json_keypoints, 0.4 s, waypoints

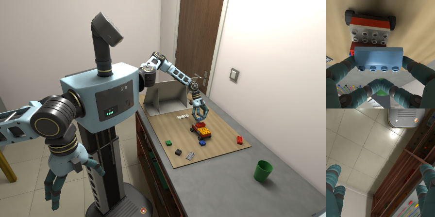R 348 -321 1253, 0 0 -100, 0 100 0, 112, tips 19 -66 131, 19 66 131, -19 66 131, -19 -66 131. L 285 558 995, 56 -17 -81, 30 95 1, 56, tips 19 33 130, 19 -39 131, -19 -5 124, -19 6 124. Base. Camera 717 -421 1702, -53 66 -53, 76 64 4
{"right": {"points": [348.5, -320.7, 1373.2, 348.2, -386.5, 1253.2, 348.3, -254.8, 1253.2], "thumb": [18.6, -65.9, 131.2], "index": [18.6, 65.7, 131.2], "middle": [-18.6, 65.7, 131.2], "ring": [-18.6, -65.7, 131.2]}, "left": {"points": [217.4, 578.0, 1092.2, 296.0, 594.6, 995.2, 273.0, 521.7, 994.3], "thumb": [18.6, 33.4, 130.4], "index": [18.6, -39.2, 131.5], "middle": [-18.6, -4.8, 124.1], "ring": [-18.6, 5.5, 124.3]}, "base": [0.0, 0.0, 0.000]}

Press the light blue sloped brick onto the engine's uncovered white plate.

{"right": {"points": [349.2, -320.3, 1373.1, 349.0, -386.2, 1253.1, 349.0, -254.5, 1253.1]}, "left": {"points": [209.0, 571.3, 1086.6, 286.0, 569.0, 989.5, 259.4, 513.3, 989.3], "thumb": [18.6, 2.2, 120.6], "index": [18.6, 8.8, 113.4], "middle": [-18.6, 11.7, 112.8], "ring": [-18.6, -11.6, 113.9]}, "base": [0.0, 0.1, 0.000]}
